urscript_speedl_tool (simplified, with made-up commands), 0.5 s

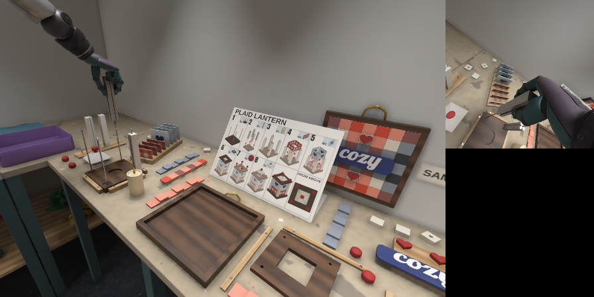R -418 146 803, 2 100 1, 63 -3 77, 18, tips 16 30 124, 24 63 126, 6 64 125, -10 43 56, -22 42 51. Base. Camera 466, 2 41 91, 100 -4 0

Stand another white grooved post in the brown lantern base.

speedl(in_tool([0.000, -0.001, 0.012, 0.00, 0.00, 0.00]), a=5)
rq_move(245)
set_thumb([0.000, 0.000, 0.000])
set_index([0.000, 0.000, 0.000])
set_middle([0.000, 0.000, 0.000])
set_ring([0.000, 0.000, 0.000])
set_little([0.000, 0.000, 0.000])
set_base([0.000, 0.000, 0.000])
